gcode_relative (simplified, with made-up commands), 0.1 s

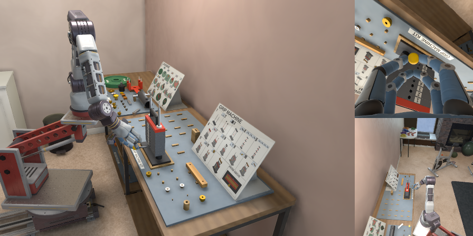R 657 -413 130, 54 25 -80, -74 59 -32, 19, tips 18 -18 146, 18 17 146, -18 4 146, -18 -7 146. Base. Camera 830 -1467 798, 2 90 -44, 100 0 4

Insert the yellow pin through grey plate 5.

G91 G1 X-4.4 Y7.7 Z0.4 A4.0 B0.7 C-4.9 S3.8
